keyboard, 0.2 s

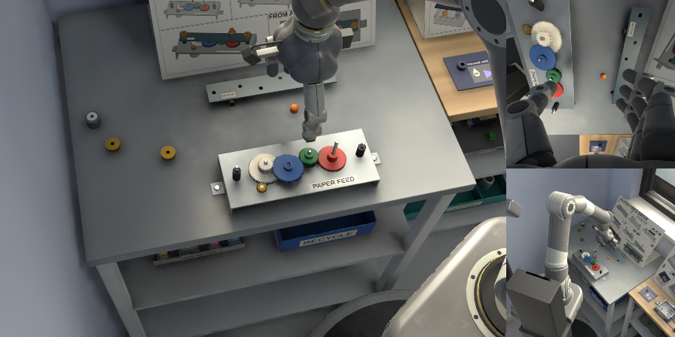R 110 895 640, -1 100 4, -22 -4 97, 111, tips 0 -71 177, 30 62 178, 0 63 179, -30 62 178. Base. Camera 1004, 3 87 49, 100 -4 0

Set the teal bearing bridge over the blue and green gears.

> a9 f4 w18 x17 thumb 0 5 0 index 0 -7 0 middle 0 -7 0 ring 0 -7 0
